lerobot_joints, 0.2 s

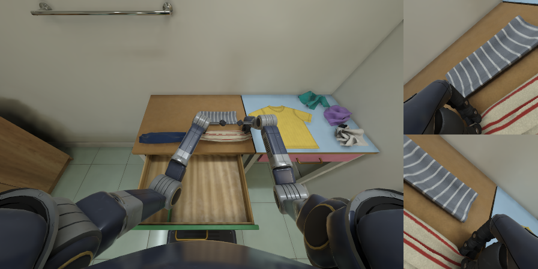R joints 34 31 -39 71 18 -59 3, 601 -263 796, 0 0 -100, 100 1 0, 0, tips 14 33 124, 25 48 125, 6 48 125, -10 43 56, -22 42 51. L joints -32 36 9 59 -21 -61 28, 600 -14 796, 0 -1 -100, -100 0 0, 0, tips 15 -32 124, 23 -45 124, 7 -47 126, -10 -43 56, -22 -42 51. Torso joints 596. Base. Head 0 54. Camera 104 -1 1448, 58 0 -81, 0 -100 0
{"right_j1.pos": 33.9, "right_j2.pos": 31.3, "right_j3.pos": -38.8, "right_j4.pos": 71.2, "right_j5.pos": 17.7, "right_j6.pos": -59.2, "right_j7.pos": 2.6, "right_grip.pos": 0, "right_thumb_x.pos": 13.6, "right_thumb_y.pos": 33.0, "right_thumb_z.pos": 123.7, "right_index_x.pos": 24.6, "right_index_y.pos": 47.9, "right_index_z.pos": 124.9, "right_middle_x.pos": 6.5, "right_middle_y.pos": 48.3, "right_middle_z.pos": 124.9, "right_ring_x.pos": -9.9, "right_ring_y.pos": 42.7, "right_ring_z.pos": 56.1, "right_little_x.pos": -21.9, "right_little_y.pos": 41.7, "right_little_z.pos": 50.9, "left_j1.pos": -31.8, "left_j2.pos": 35.5, "left_j3.pos": 8.7, "left_j4.pos": 59.0, "left_j5.pos": -21.5, "left_j6.pos": -60.6, "left_j7.pos": 28.5, "left_grip.pos": 0, "left_thumb_x.pos": 15.5, "left_thumb_y.pos": -32.4, "left_thumb_z.pos": 124.1, "left_index_x.pos": 23.0, "left_index_y.pos": -45.1, "left_index_z.pos": 123.9, "left_middle_x.pos": 6.5, "left_middle_y.pos": -46.9, "left_middle_z.pos": 125.7, "left_ring_x.pos": -10.1, "left_ring_y.pos": -43.0, "left_ring_z.pos": 55.9, "left_little_x.pos": -21.9, "left_little_y.pos": -41.7, "left_little_z.pos": 51.0, "t1.pos": 596.4, "forward.pos": 0.0, "left.pos": 0.0, "turn_left.pos": 0.0, "pan.pos": 0.1, "tilt.pos": 54.5}

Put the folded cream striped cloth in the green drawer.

{"right_j1.pos": 34.0, "right_j2.pos": 31.8, "right_j3.pos": -38.6, "right_j4.pos": 71.6, "right_j5.pos": 18.0, "right_j6.pos": -60.7, "right_j7.pos": 2.5, "right_grip.pos": 0, "right_thumb_x.pos": 16.1, "right_thumb_y.pos": 42.2, "right_thumb_z.pos": 121.3, "right_index_x.pos": 21.9, "right_index_y.pos": 42.9, "right_index_z.pos": 122.6, "right_middle_x.pos": 6.2, "right_middle_y.pos": 44.6, "right_middle_z.pos": 123.0, "right_ring_x.pos": -9.9, "right_ring_y.pos": 42.9, "right_ring_z.pos": 55.8, "right_little_x.pos": -21.2, "right_little_y.pos": 40.9, "right_little_z.pos": 51.8, "left_j1.pos": -31.8, "left_j2.pos": 35.7, "left_j3.pos": 8.8, "left_j4.pos": 59.5, "left_j5.pos": -21.0, "left_j6.pos": -61.8, "left_j7.pos": 27.9, "left_grip.pos": 0, "left_thumb_x.pos": 16.2, "left_thumb_y.pos": -43.3, "left_thumb_z.pos": 121.1, "left_index_x.pos": 21.9, "left_index_y.pos": -42.4, "left_index_z.pos": 123.0, "left_middle_x.pos": 5.7, "left_middle_y.pos": -41.5, "left_middle_z.pos": 123.1, "left_ring_x.pos": -10.2, "left_ring_y.pos": -43.3, "left_ring_z.pos": 55.7, "left_little_x.pos": -21.3, "left_little_y.pos": -40.9, "left_little_z.pos": 51.2, "t1.pos": 596.2, "forward.pos": 0.0, "left.pos": 0.0, "turn_left.pos": 0.0, "pan.pos": 0.0, "tilt.pos": 54.5}
